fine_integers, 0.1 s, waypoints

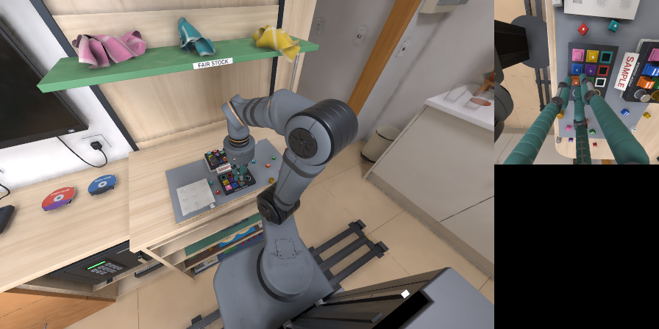R 389 -4 53, 1 0 -100, 66 75 1, 21. Base. Head -24 48. Camera 12 136 582, 61 -28 -74, -41 -91 0
38889,-427,5264,11037,29373,106,2083,0,0,0,-4230,8327

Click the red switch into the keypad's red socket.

39687,7439,6264,6789,30694,26,2086,-2,13,-1,-4195,8338
